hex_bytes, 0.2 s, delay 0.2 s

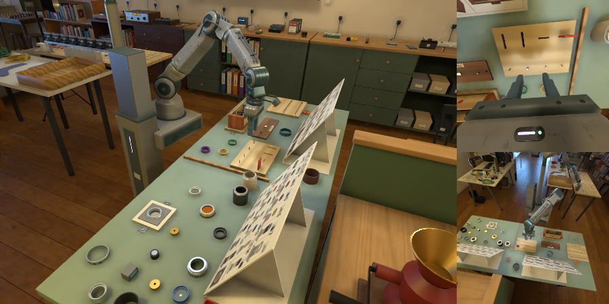R 109 555 1029, -2 100 1, -41 0 -91, 40. Base. Camera 680, 1 54 84, 100 -2 0

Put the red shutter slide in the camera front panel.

9219AD88C80B8258199E5800800800
